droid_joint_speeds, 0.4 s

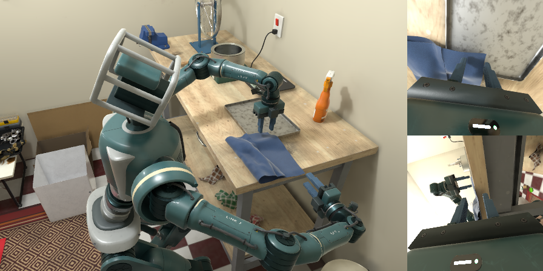R joints 80 49 -102 60 8 79 -20, 547 -205 881, 1 100 0, 0 0 -100, 36. L joints 111 16 -104 72 -68 90 -37, 527 69 925, -1 0 -100, 100 0 -1, 40. Torso joints 246. Base. Camera -39 -773 1647, 27 75 -61, 94 -34 -1

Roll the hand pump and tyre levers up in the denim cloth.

[0.00, -0.04, 0.01, 0.09, 0.00, -0.13, 0.00, 0.68, -0.03, 0.03, -0.07, 0.07, -0.01, -0.09, 0.01, 0.64, -0.001, 0.000, 0.000, 0.000]
